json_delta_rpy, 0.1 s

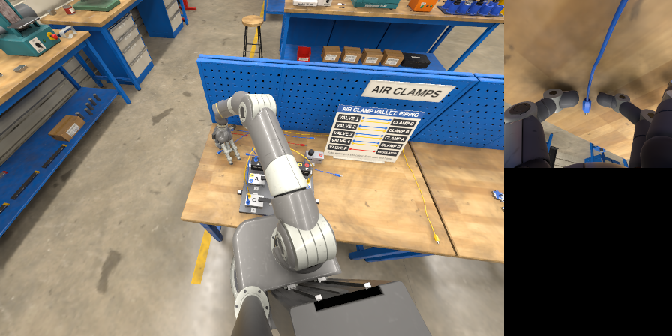R 696 197 6, -15 14 -98, -85 -52 6, 27, tips 0 -26 158, 30 125 157, 0 24 160, -30 125 156. Base. Camera 7 144 890, 51 -10 -85, -19 -98 0

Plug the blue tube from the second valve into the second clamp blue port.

{"arm": {"position": {"x": 0.1, "y": 0.3, "z": -1.1}}}
